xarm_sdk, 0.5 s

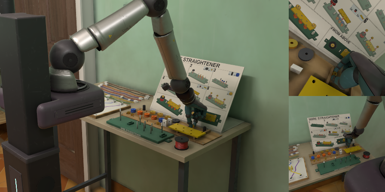R 605 -113 19, 0 0 -100, 100 1 0, 2, tips 15 35 124, 16 60 125, 6 44 72, -10 40 63, -21 39 57. Base. Camera -634 -1068 632, 67 68 -30, 71 -70 0
arm.set_servo_cartesian([604.7, -113.0, 19.5, -179.9, -0.1, 90.5])
arm.set_gripper_position(19)
arm.move_thumb(15.2, 34.7, 124.1)
arm.move_index(15.8, 59.9, 125.4)
arm.move_middle(6.2, 43.8, 71.6)
arm.move_ring(-9.6, 39.9, 63.1)
arm.move_little(-20.9, 39.1, 56.7)
base.move(0.0, 0.0, 0.0)

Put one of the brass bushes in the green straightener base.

arm.set_servo_cartesian([543.7, -87.7, 60.5, -179.9, -0.1, 90.5])
arm.set_gripper_position(1)
arm.move_thumb(16.0, 39.8, 122.6)
arm.move_index(16.7, 54.7, 124.2)
arm.move_middle(6.2, 43.7, 69.0)
arm.move_ring(-9.6, 41.1, 60.8)
arm.move_little(-20.8, 40.1, 55.4)
